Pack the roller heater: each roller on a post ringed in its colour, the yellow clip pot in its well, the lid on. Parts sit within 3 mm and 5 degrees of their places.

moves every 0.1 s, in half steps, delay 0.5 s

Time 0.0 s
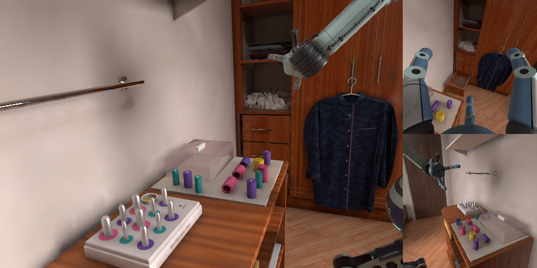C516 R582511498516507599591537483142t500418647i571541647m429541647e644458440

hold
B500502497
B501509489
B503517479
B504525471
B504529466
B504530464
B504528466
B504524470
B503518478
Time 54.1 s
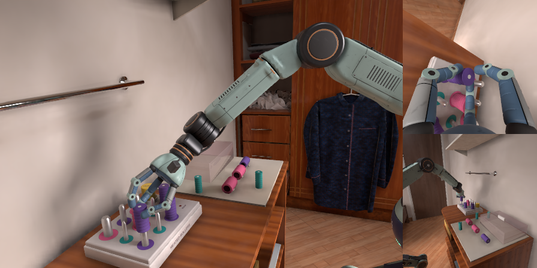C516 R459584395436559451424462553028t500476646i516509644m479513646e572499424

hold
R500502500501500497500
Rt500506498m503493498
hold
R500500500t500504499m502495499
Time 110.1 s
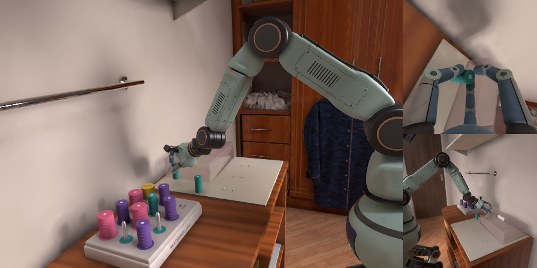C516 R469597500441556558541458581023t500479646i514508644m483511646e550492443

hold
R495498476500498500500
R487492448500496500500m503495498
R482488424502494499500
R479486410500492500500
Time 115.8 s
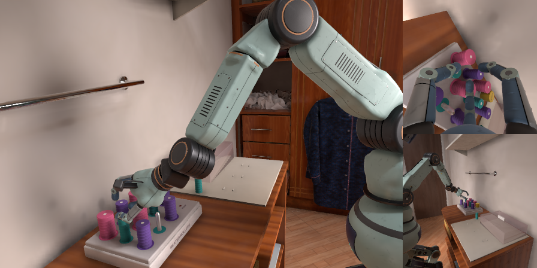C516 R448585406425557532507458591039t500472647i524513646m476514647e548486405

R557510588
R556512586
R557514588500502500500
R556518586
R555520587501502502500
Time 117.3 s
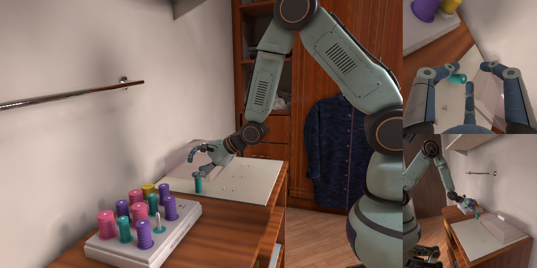C516 R492593475425556534510458590045t500469647i526515646m473515647e565476438

hold
R493512508
R485522514
R485528514
R488528508t500506500i496497500m505497500
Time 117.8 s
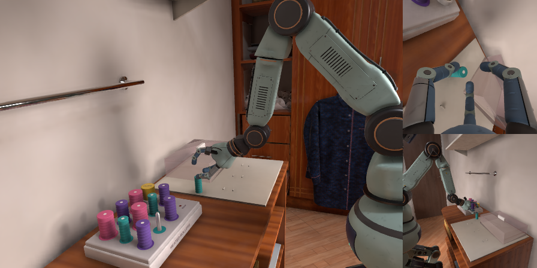C516 R495596478425556534510458590045t500469647i526515646m473515647e563478442

R495526503t500512500i490494500m510494500
R496522502t500508500i493496500m507496500
R498512501t500504498i495497498m506497498
Rt500504498i495497498m506497497
Rm504497499
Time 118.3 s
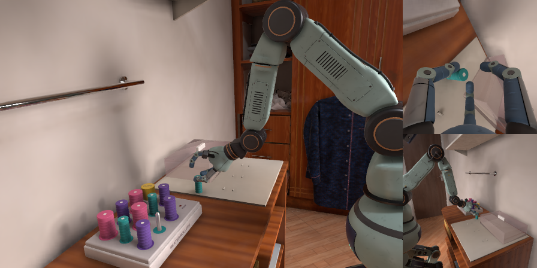C516 R492602481425556534510458590043t500471647i526515646m474515647e559483445

Ri498499500
Rm502497499
hold
R500498500m502496498
R500486500
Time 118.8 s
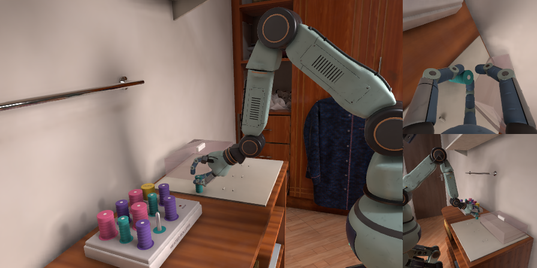C516 R491605481425556534510458590024t500479646i516509645m483511646e557486447

R500472500
R500452500
R500434500
R500428500
R500436500
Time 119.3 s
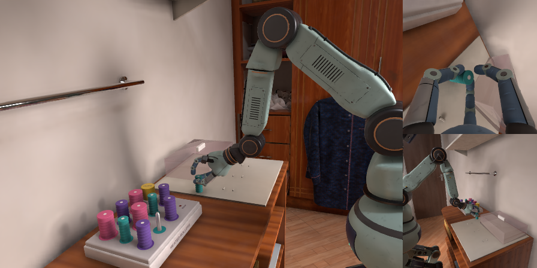C516 R491604481425556534510458590023t500480646i516509645m482511646e557486447

R500460500
hold
hold
hold
R491494478i499500500m503496499
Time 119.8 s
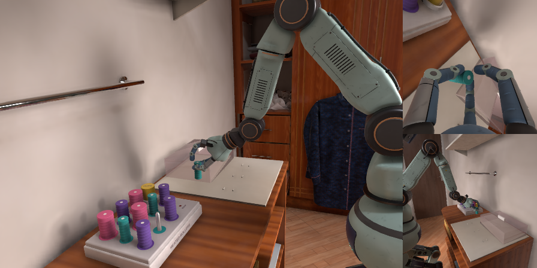C516 R491589481425556534510458590024t500480646i516509645m482511646e566476441

R481488453
R474482430499496498500
R470478417497494499500t500503499
R467476411497494499500
R465476408499494498500i499499499m503495498
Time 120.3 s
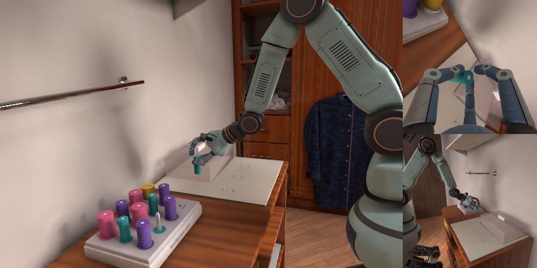C516 R491586481425556534510458590024t500480646i516509645m482511646e570473439

R465476408499492498500t500504499
R465478408497492499500m504495498
R465480408497492499500
R465484408499492498500
R465486408499492498500
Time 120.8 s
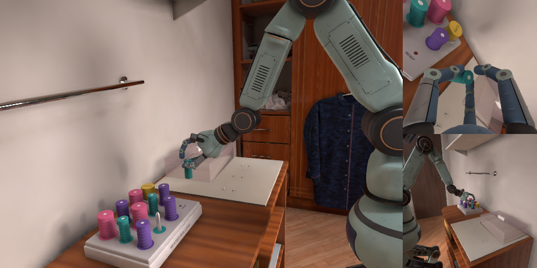C516 R483580460424557531507459591023t500480646i515509645m482510646e572469430

R465490408497492499500
R466498410497494499500
R468506418500494500500
R475512436500496500500
R482512455
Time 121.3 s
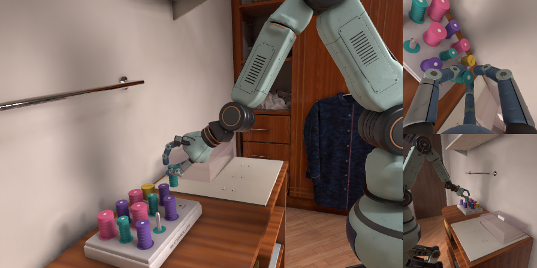C516 R472574431423559525499460592022t500480646i514508644m482510646e572468420

R492508475498498501500
hold
hold
hold
hold
